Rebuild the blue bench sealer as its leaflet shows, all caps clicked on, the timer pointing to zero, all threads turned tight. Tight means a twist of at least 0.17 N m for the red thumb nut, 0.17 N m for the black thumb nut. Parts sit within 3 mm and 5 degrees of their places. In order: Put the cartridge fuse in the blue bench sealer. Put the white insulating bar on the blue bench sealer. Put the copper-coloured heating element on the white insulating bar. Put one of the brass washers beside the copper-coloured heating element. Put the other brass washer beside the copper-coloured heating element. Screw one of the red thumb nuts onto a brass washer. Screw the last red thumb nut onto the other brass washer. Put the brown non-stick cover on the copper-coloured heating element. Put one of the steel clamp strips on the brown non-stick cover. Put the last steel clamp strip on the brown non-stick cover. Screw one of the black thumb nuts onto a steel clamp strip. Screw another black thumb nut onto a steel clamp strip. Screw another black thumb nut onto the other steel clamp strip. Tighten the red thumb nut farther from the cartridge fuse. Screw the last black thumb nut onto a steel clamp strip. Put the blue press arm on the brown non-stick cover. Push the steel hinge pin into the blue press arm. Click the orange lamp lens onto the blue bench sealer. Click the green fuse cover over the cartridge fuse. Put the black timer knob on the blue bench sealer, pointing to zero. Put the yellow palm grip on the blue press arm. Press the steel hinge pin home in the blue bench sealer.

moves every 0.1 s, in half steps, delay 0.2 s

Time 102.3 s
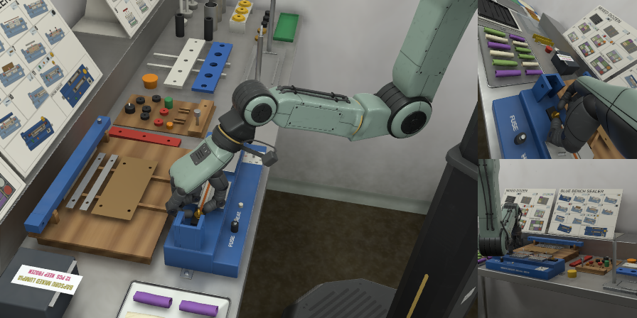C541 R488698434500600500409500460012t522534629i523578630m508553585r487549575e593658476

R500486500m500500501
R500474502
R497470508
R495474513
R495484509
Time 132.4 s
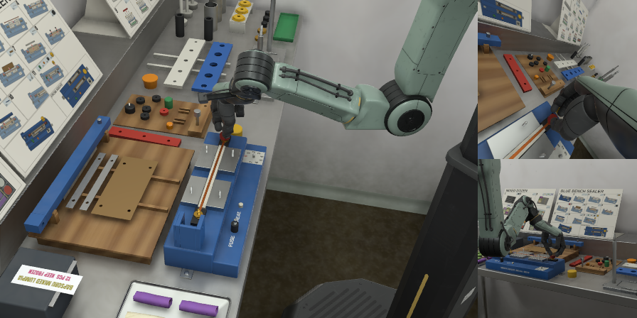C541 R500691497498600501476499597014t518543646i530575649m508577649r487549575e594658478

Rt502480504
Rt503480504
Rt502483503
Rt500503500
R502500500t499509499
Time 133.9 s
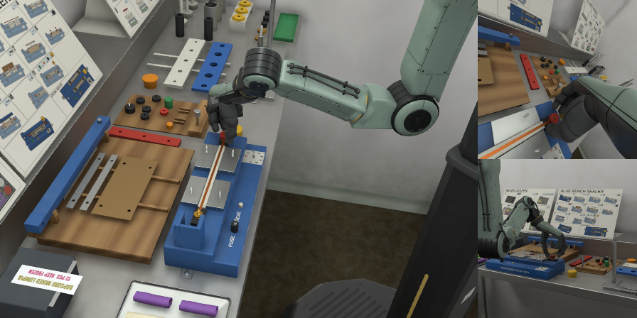C541 R500691496501600500451501587033t520530649i531582650m508582650r487549579e599659479

R500500500500436502500
R498500500498440502500
R498500500498452502500
R500502500500476502500
R502504500
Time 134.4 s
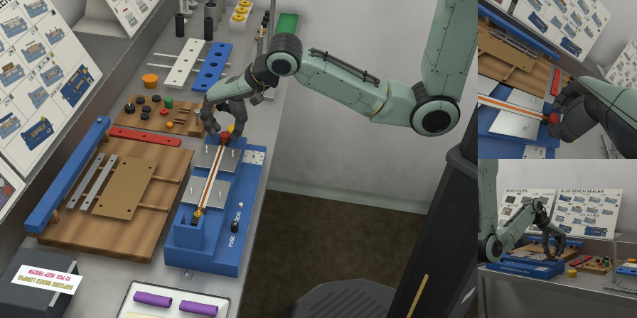C541 R500691496501600500411501546033t520530649i531582650m508582650r487549579e611659479

hold
hold
hold
Rt499504499i500497500m500497500
Rt499506499i500496500m500495500
Rt500505500i500495500
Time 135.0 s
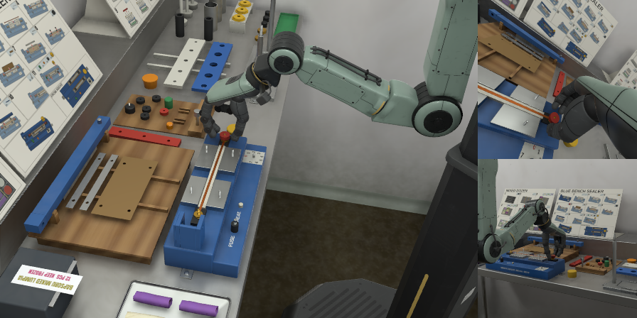C541 R500692496500600500407500536033t520530649i531582650m508582650r487549579e612659479

Rt500503500i500495500m500495500
Rt500498500i500495500m500495500
Ri500495500m500495500
Ri500495500m500495500
Ri500495500m500495500
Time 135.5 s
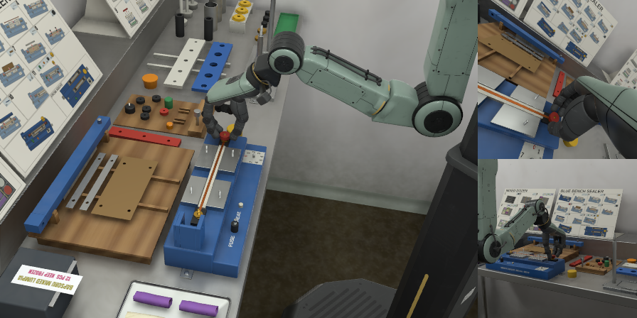C541 R500692496500600500407500536021t519534649i531574650m508574650r487549579e612659479

Rt500501500i500499500m500499500
Rt501507499i499498499m500498499r500500499
Rt502518496i499493497m500493496r500500497
Rt503527491i498487495m499488494r500500496
R500500500500510500500t503527491i498486495m499487494
R500500500500534500500t503527491i497485495m499486494r500500497
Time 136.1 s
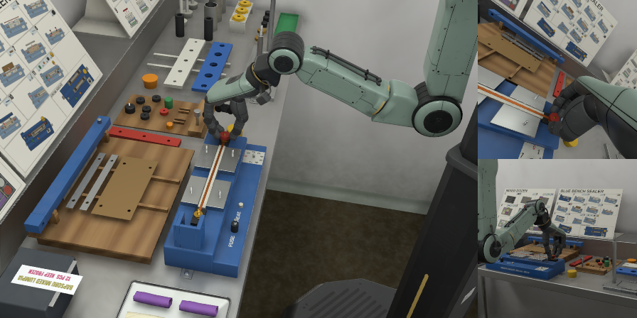C541 R500692496500600500407500536016t519536648i531571650m508571650r487549578e612659479

R498500500500554500500r500500497
R500500500500562500500r500500497
R500500502500566500500r500501497
R500500502500570500500t508526491i498488495r500501497
R502500504500576498500t511525492i498490496r500501497
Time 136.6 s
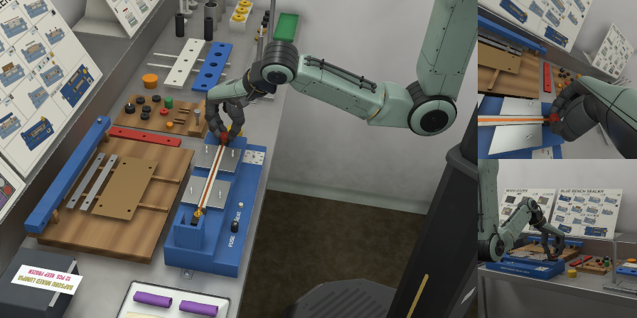C541 R500692496500600500430500571013t514537648i531568649m508570650r487549573e609659480

R504500504500572498500t514526491i497490496m499485492r500501497
R504500504502542498500t517526491m498484492
Rt519525492r500501498
Rt521525492m498482491r500501499
hold
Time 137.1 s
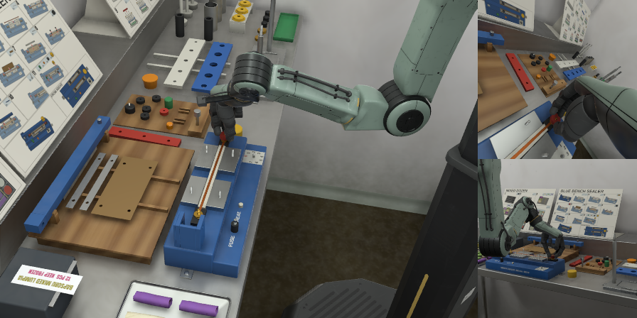C541 R500692496499600501475499597011t508539646i530566649m508572650r487551568e594658478

Rt522526492
R502502500498502500500t521526491i498488495m499485493
R498502498i497486494m500491496
hold
Ri496484493m500493496
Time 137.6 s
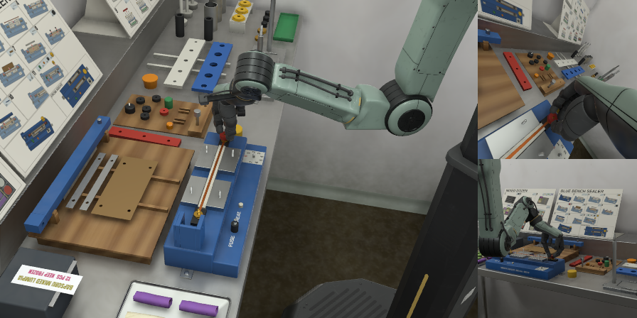C541 R501691496500600500476500597009t514539647i531569650m507565647r487551567e594658478

hold
hold
Rt503516494i498489496
hold
Rt502518493i498491497
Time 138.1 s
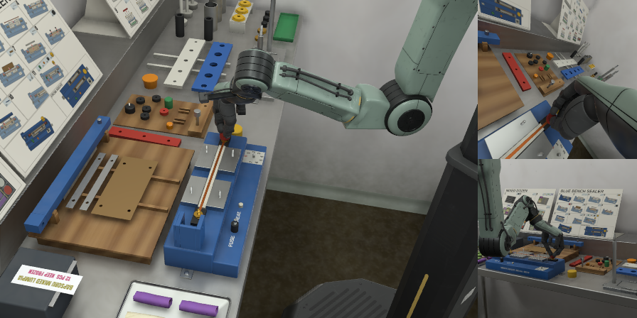C541 R501691497500600500477500597001t520545646i530566648m508564647r487551567e594658478

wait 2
Rt502515494i499493497m500495497r500500501
Rt501504499i500502500m500504500r500498505
Rt500490502i501512502m500513502r500497509
Rt500485503i501513502m500513502r500500508
Rt501482503i501516502m500514502r500499507
Rt502480504r500499504
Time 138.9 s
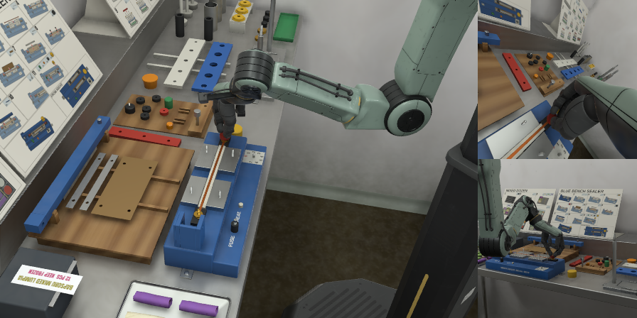C541 R501691496499600500477500597008t518545645i530571649m508572648r487549574e594658478

Rt503479504i500503500
Rt503479504
Rt503478504
Rt500496500
Rt499507499
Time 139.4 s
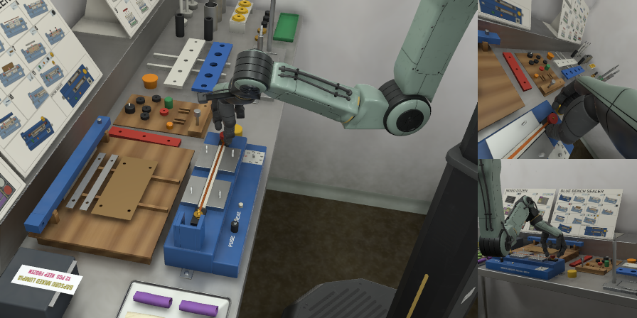C541 R501692496500600500477500597039t521524649i531582650m508582650r487548579e594658478

Rt499510499
hold
hold
R498498500
R498496500500482500500
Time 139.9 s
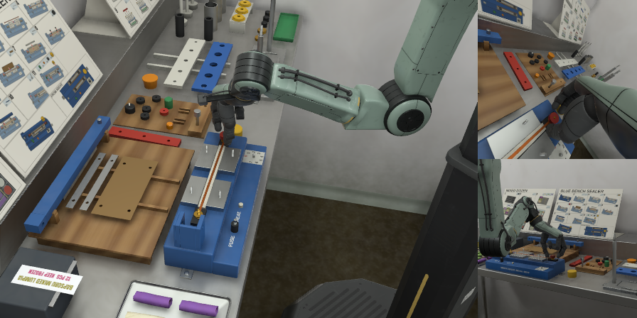C541 R501692496500600500476500597034t520529649i531582650m508582650r487548579e594658478

R500498500500450500500
R502500500500428500500
R502498500500424500500
R502498500500428502500
R500500500500434502500
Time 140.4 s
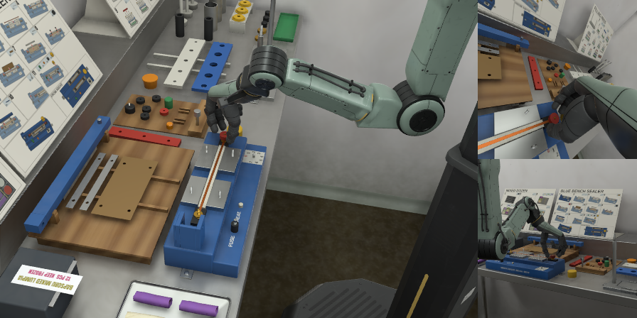C541 R500691496501600500440501580033t520530649i531582650m508582650r487548579e602659479

R498500500500438502500
R498500500498440502500
R502500500498440502500
R502500500500446502500
R500502500500468500500
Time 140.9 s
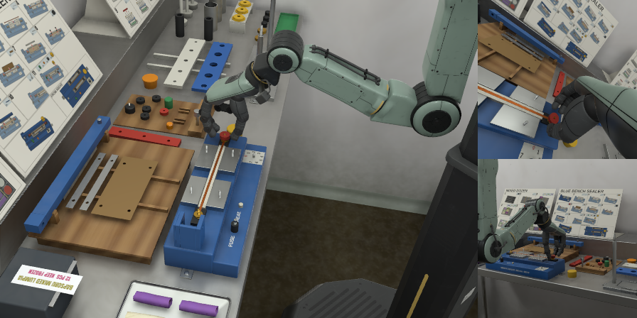C541 R500691496501600500405501531033t520530649i531582650m508582650r487548579e611659479

R498504500498488500500
hold
hold
R502500500500502500500
hold
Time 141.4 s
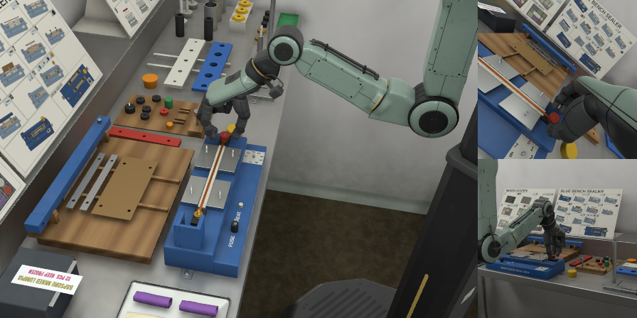C541 R500692496500600500400500510033t520530649i531582650m508582650r487548579e611659478

hold
Rt499502500i500499500m500499500
Rt499505500i500496500m500496500
Ri500496500
Rt500505500i500495500m500496500
Rt500505500i500495500m500496500
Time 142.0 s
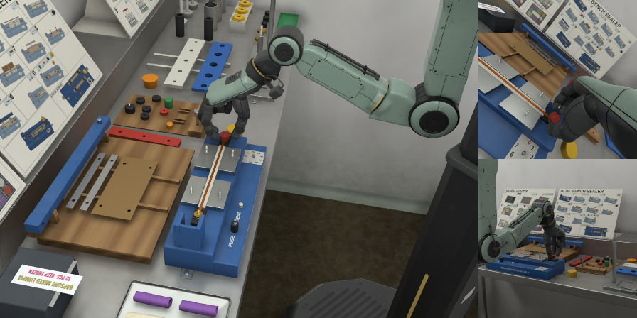C541 R500692496500600500401500511028t519533649i531580650m508580650r487548579e611659478

Ri500495500m500496500
Rt500500499i500495500m501496500
Ri500495500m501496500
Rt500499500i500500499m500496500
Ri500501499m500495500
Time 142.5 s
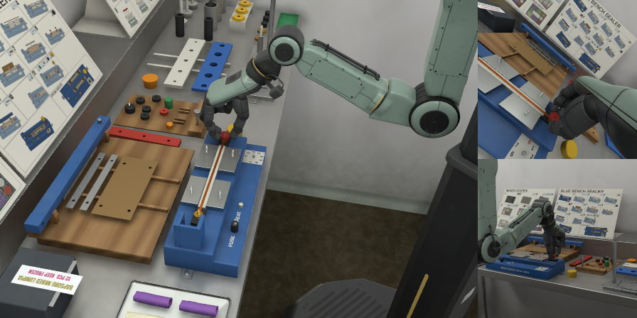C541 R500692496500600500401500511019t519535649i531574650m508574650r487548579e611659478

Rm500495500
Rt500503499m500500499
Rt501511497i499495499m499496498r500500499
Rt502521494i498491498m499492496r500500496
R500500500500504500500t502522493i498489497m499489495
R500500500500524500500t502519494i499491497m500491496r500500496
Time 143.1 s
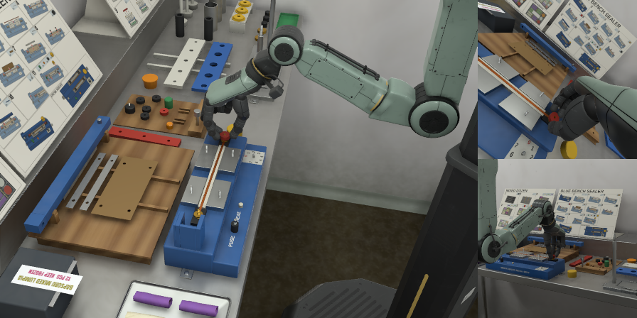C541 R500692496500600500401500511018t519535649i531574649m508571650r487548579e611659478

R498500500500548500500t503519494i499491497m500490496r500500497
R498500500500558500500r500500497
R500500500500560500500t506521493m499489495r500501497
R500500502502562500500t508524492i498491497m498486494r500501497
R500500502502564500500t511527490i497490496m498484492r500501497
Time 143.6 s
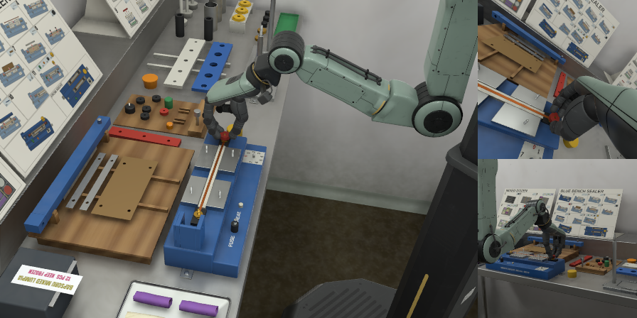C541 R500692496500600499408500540014t515537648i531571649m509571650r487548573e612659479

R498500502500566500500t512527491i497489496r500501497
R498500502500572498500t514527491m499487494
R500500502500578498500r500501498
R502500504500564498500t517527491m499486493r500502499
R502500502500534498500
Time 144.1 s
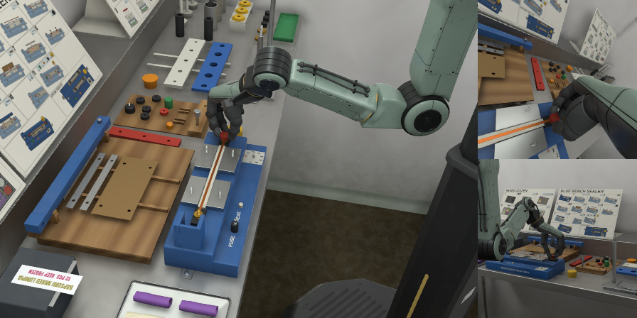C541 R500692496499600500442500582012t511539647i531570649m508570649r487550569e602659479

Rt518526491i497488496m500491495
hold
hold
Rt518525490i497486494m500493496
hold
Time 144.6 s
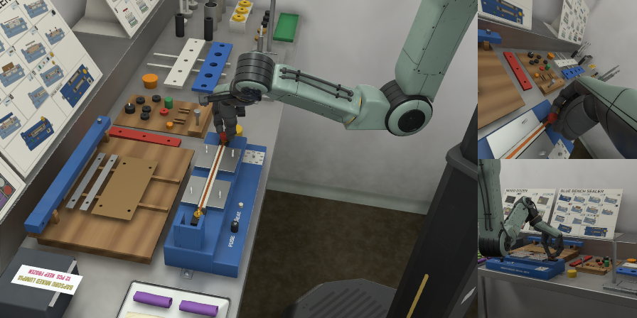C541 R501692496500600500476500597008t512541647i531571650m507565648r487552568e595658478

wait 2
Rt504515495i499491497
Rt504517494
hold
R494510501t504519493i498492498m500494497
hold
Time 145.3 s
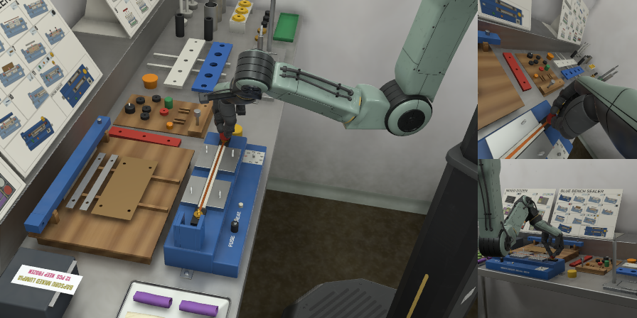C541 R501691496500600500476500597000t518546646i530567648m507564647r487552568e594658478

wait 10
Rt504516493i499495497m500496497
Rt503504498i500503500m501505500r500498505
Rt502490502i501512502m501513502r500497508
Rt502484503i501514502m501517503r500498507
Rt503482503i501515502m501514502r500499507
Rt504481504i501506501m501507501r500499505
Rt505480503i500502500
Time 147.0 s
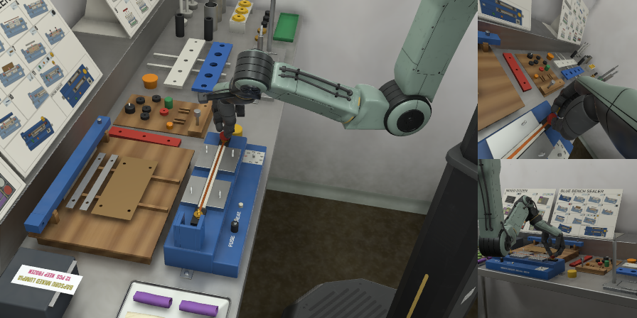C541 R501691497500600500476500597013t516544646i530576650m508575649r487549575e594658478

Rt505480504i500499500
Rt505480504
Rt501498501
Rt498507499
Rt498509499
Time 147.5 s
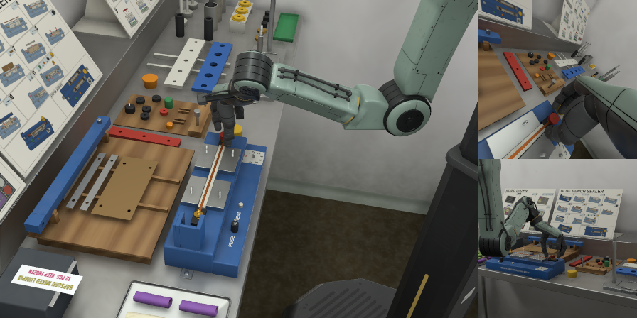C541 R500692496500600500476500597041t521522650i531582650m509582650r487548580e594658478

Rt498506499
Ri500501500m500501500
hold
R500492500
R502478500
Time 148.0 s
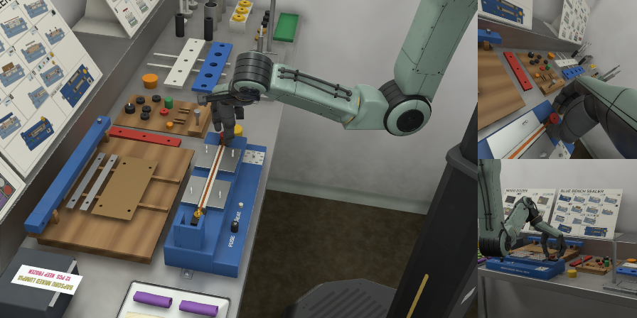C541 R501692496500600500476500597034t519529649i531582650m509582650r487548580e594658478

R504470502
R510466503
R507474507500492500500
R494490515500478500500
R486500520500468500500
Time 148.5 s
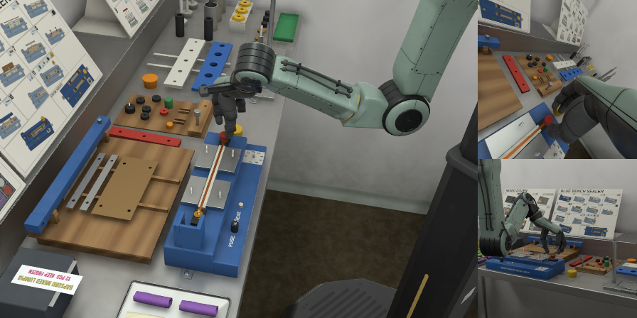C541 R502686497500600500476500597034t519530649i531583650m509583650r487548580e593658478

R482502520500466500500
R482502520500466500500
R482502518500464500500
R482504518500464502500
R482504520500466502500
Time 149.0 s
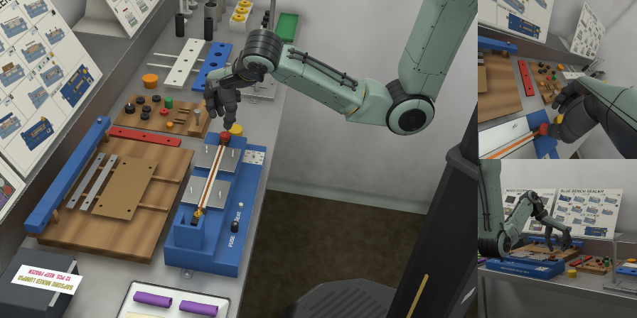C541 R498685502501600500450501587034t519530649i531583650m509583650r487548580e597659479

R482506520500466502500
R482506520500466502500
R482506520500466502500
R482504520500464502500
R482504520500464500500
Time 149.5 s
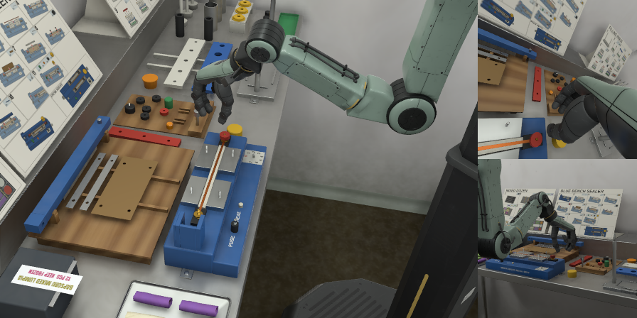C541 R493686507500600500424500565034t519530649i531583650m509583650r487548580e599659480

R482506518500466500500
R482506518500466500500
R482504520500466502500
R482504520500466502500
R484504520500466500500
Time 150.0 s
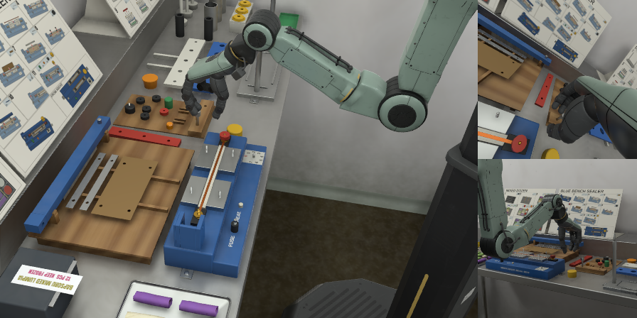C541 R488687512501600500407501536034t519530649i531583650m509583650r487548580e595658482

R482506520500466500500
R482506520500466502500
R482504520500466500500
R482504520500466500500
R482506518498466500500
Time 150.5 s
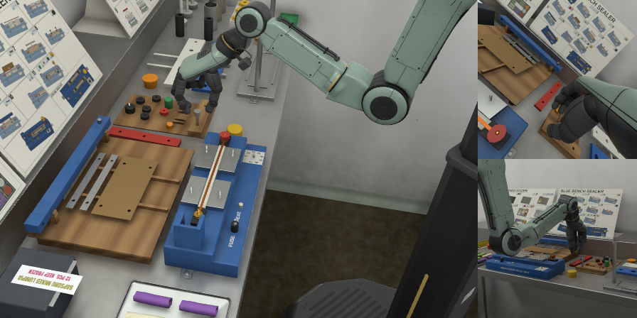C541 R483689518500600500400500503034t519530649i531583650m509583650r487548580e588657487

R482506520498466500500
R482506520500466500500
R482506520500466500500
R480506520500470500500
R477508527500476500500
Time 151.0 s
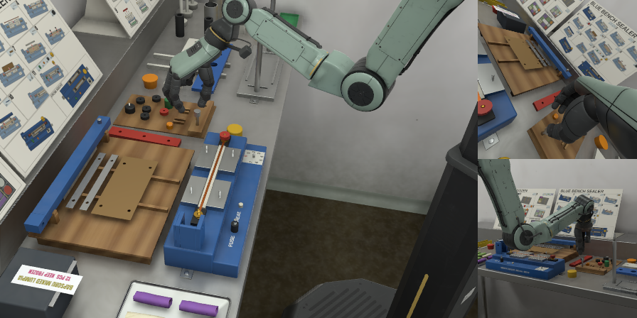C541 R478691523500600500405500470034t519530649i531583650m509583650r487548580e578654495

R466514536500484500500
R453518550
R446522558
R445524561
R450524554
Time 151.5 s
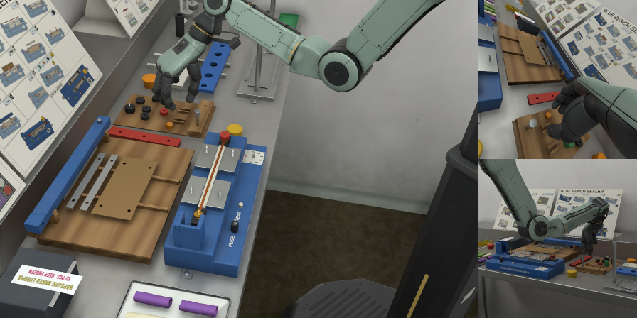C541 R470694533500600500412500452034t519530649i531583650m509583650r487548580e565647505

R462518541
R477512525502500502500
hold
hold
R500500500
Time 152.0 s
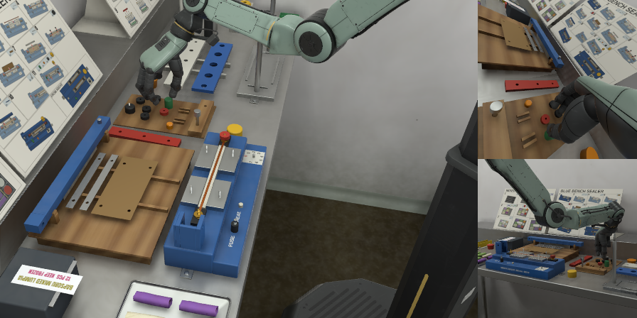C541 R458700545501600499413500451034t519530649i531583650m509583650r487548580e552637516

hold
hold
R503516494
R507530487
R507534487
